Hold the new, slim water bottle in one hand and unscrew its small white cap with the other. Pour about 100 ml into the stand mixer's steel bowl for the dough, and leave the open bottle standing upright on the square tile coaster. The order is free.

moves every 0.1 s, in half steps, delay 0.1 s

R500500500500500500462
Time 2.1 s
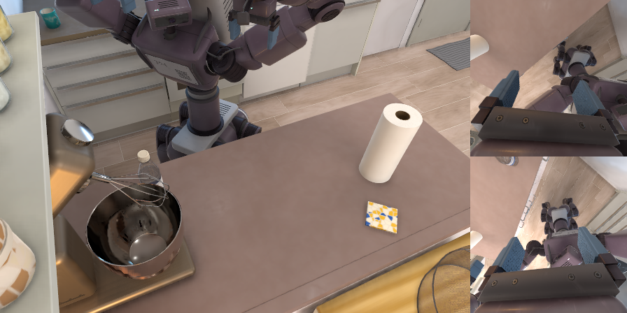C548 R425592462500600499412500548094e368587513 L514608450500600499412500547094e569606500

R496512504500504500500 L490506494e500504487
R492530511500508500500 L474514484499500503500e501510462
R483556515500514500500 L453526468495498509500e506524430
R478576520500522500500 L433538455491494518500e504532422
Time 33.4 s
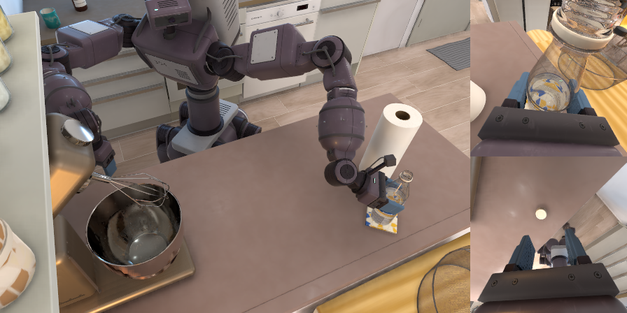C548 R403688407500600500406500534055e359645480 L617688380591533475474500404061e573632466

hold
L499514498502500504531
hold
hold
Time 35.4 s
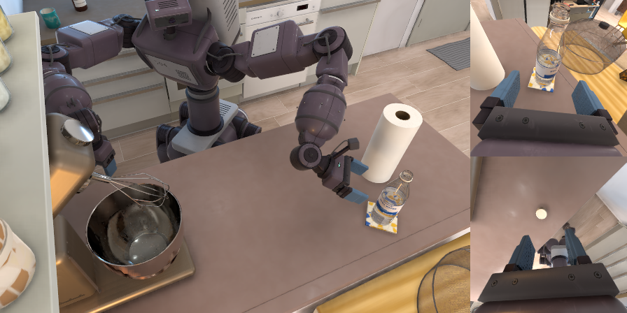C548 R403688407500600501406499534055e358645480 L592680386590535475474500404092e574628472

L500502500
hold
hold
hold
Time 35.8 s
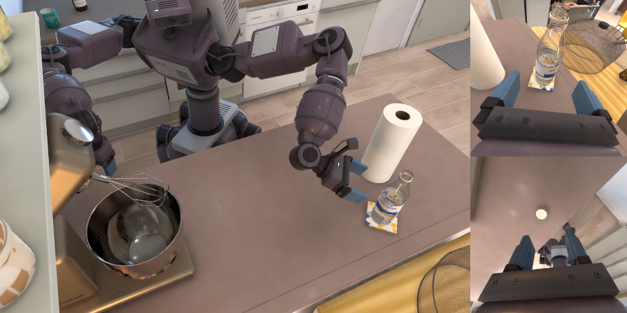C548 R403688407500600500406499534055e358645480 L591680386591535475474500403092e574628472

hold
L500502500
hold
hold
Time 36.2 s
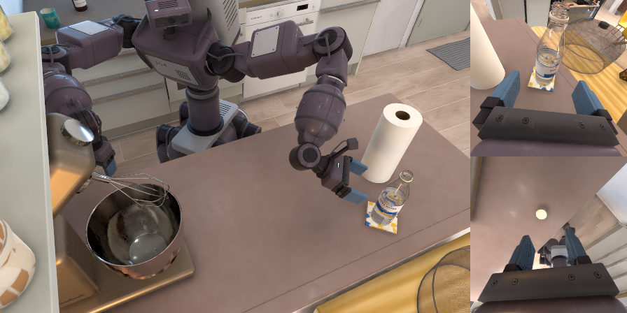C548 R403688407500600500406499534055e358645480 L592681386591535476474500403092e574628471

hold
hold
hold
hold
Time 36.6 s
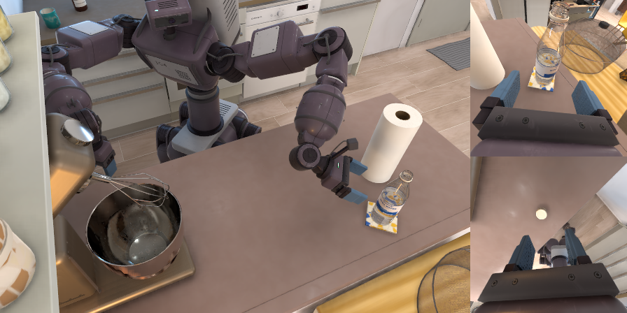C548 R403688406500600501406499534055e358645480 L591681386591535476474500403092e574628471

hold
hold
hold
hold
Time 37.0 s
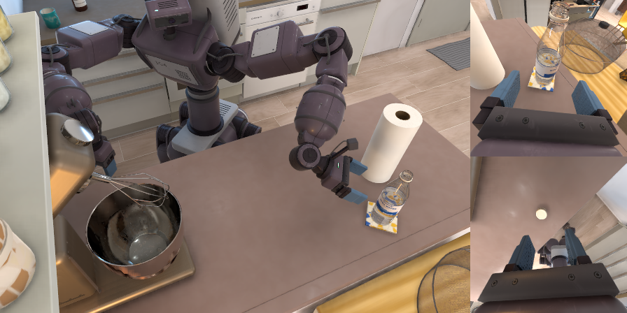C548 R403689406500600501406499534055e358645480 L591681386591535476474500403092e574628471

hold
hold
hold
hold
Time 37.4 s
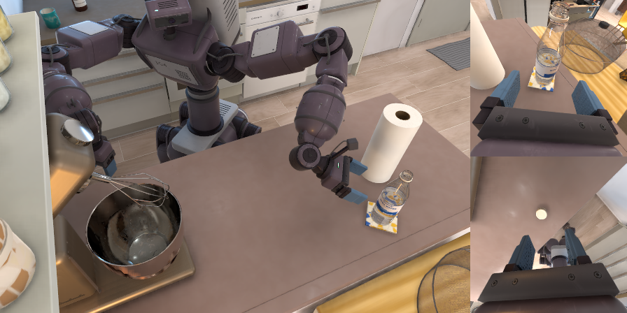C548 R403689406500600501406499534055e358645480 L591681386591535476474500403092e574628471

hold
hold
hold
hold
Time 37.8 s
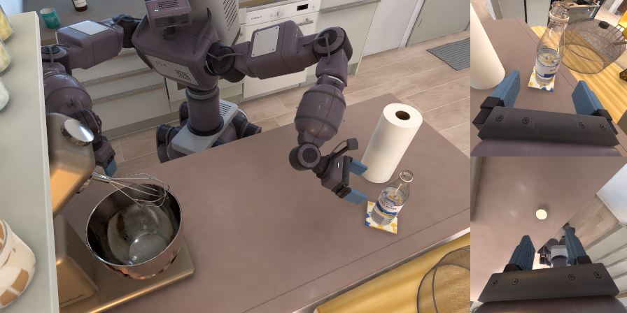C548 R403689406500600501406499534055e358645480 L591681386591535476474500403092e574628471

hold
hold
hold
hold
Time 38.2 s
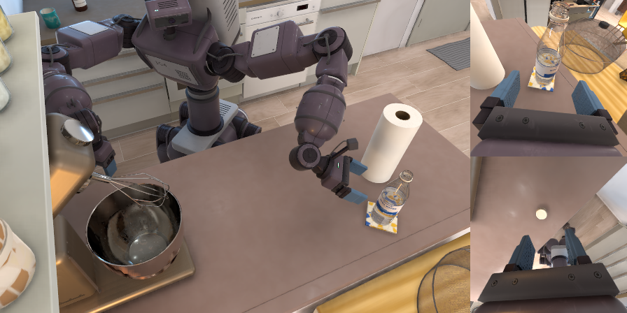C548 R403689406500600501406499534055e358645480 L591681386591535476474500403092e574628471

hold
hold
hold
hold
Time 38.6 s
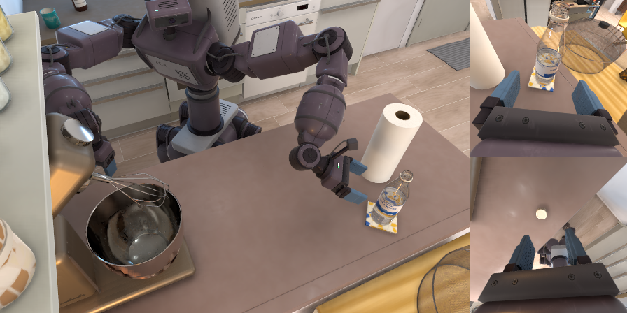C548 R403689406500600501406499534055e358645480 L591681386591535476474500403092e574628471

hold
hold
hold
hold
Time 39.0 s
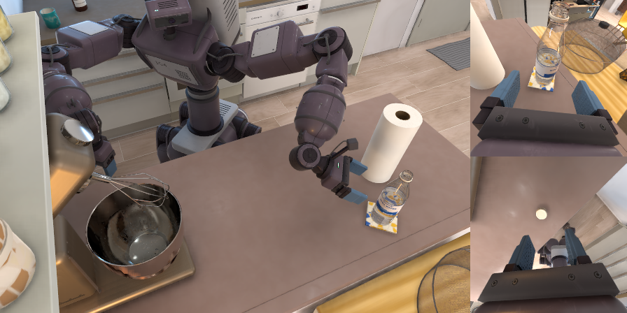C548 R403689406500600501406499534055e358645480 L591681386591535476474500403092e574628471

hold
hold
hold
hold
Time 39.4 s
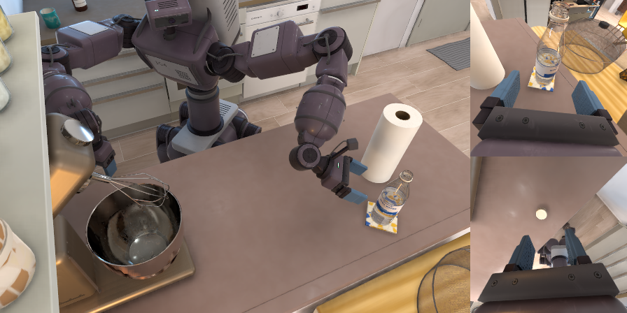C548 R403689406500600501406499534055e358645480 L591681386591535476474500403092e574628471

hold
hold
hold
hold
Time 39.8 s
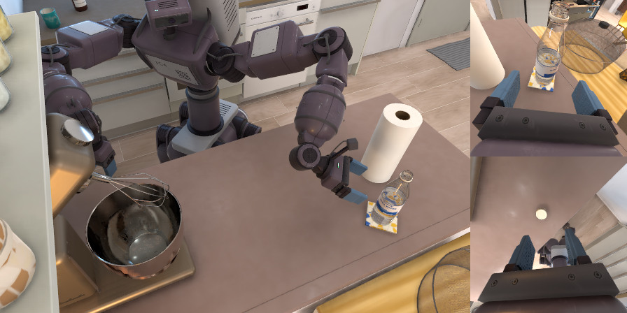C548 R403689406500600501406499534055e358645480 L591681386591535476474500403092e574628471

hold
hold
hold
hold
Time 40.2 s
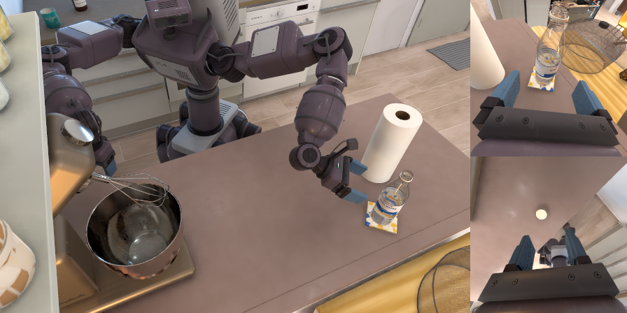C548 R403689406500600501406499534055e358645480 L591681386591535476474500403092e574628471

hold
hold
hold
hold
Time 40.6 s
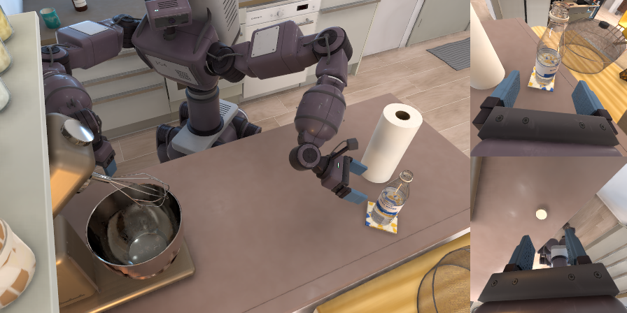C548 R403689406500600501406499534055e358645480 L591681386591535476474500403092e574628471

hold
hold
hold
hold
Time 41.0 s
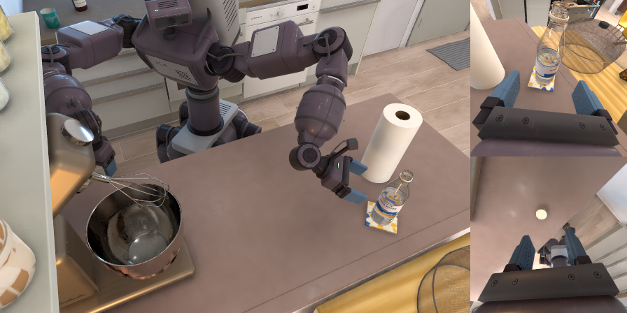C548 R403689406500600501406499534055e358645480 L591681386591535476474500403092e574628471

hold
hold
hold
hold
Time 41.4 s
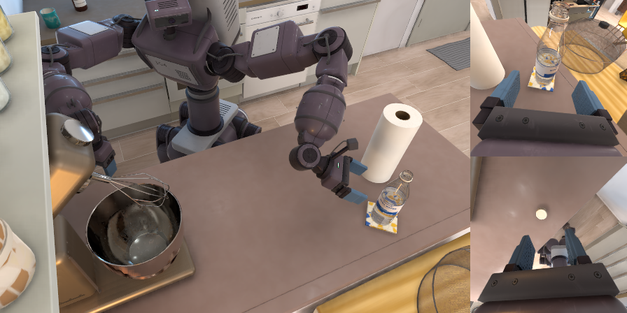C548 R403689406500600501406499534055e358645480 L591681386591535476474500403092e574628471

hold
hold
hold
hold
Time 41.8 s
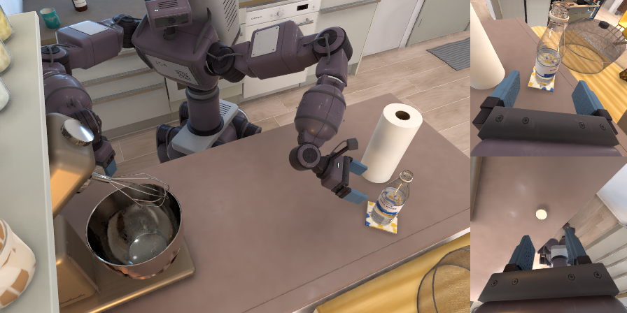C548 R403689406500600501406499534055e358645480 L591681386591535476474500403092e574628471

hold
hold
hold
hold
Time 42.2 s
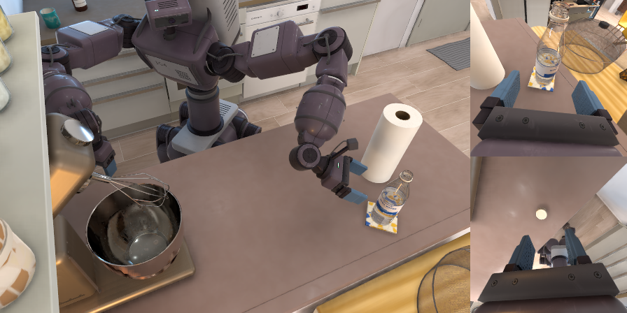C548 R403689406500600501406499534055e358645480 L591681386591535476474500403092e574628471

hold
hold
hold
hold
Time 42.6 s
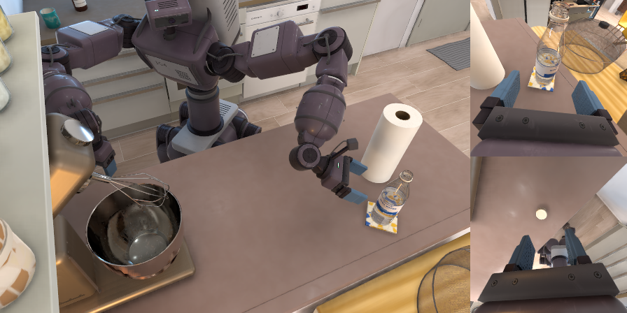C548 R403689406500600501406499534055e358645480 L591681386591535476474500403092e574628471

hold
hold
hold
hold
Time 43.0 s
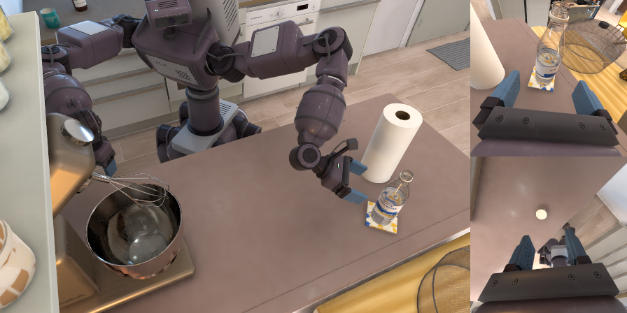C548 R403689406500600501406499534055e358645480 L591681386591535476474500403092e574628471

hold
hold
hold
hold
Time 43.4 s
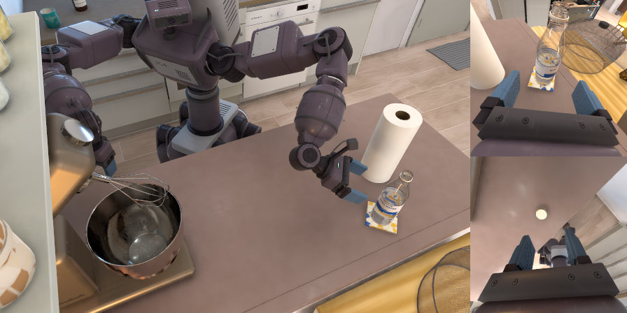C548 R403689406500600501406499534055e358645480 L591681386591535476474500403092e574628471

hold
hold
hold
hold
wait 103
done
